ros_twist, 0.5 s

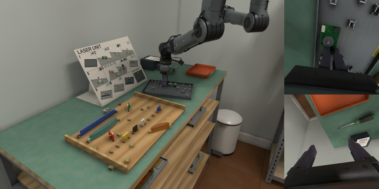R 397 -400 203, 48 -1 -88, 1 100 0, 94. L 370 24 22, 0 0 -100, -41 91 0, 13. Base. Camera -256 975 499, 58 -69 -44, -76 -64 0

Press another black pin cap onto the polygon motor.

right_twist: {linear: {x: 0.000, y: 0.000, z: 0.000}, angular: {x: 0.00, y: 0.00, z: 0.00}}
right_gripper: {position: 0.094}
left_twist: {linear: {x: 0.001, y: 0.002, z: 0.000}, angular: {x: 0.00, y: 0.00, z: 0.00}}
left_gripper: {position: 0.028}
cmd_vel: {linear: {x: 0.000, y: 0.000}, angular: {z: 0.000}}
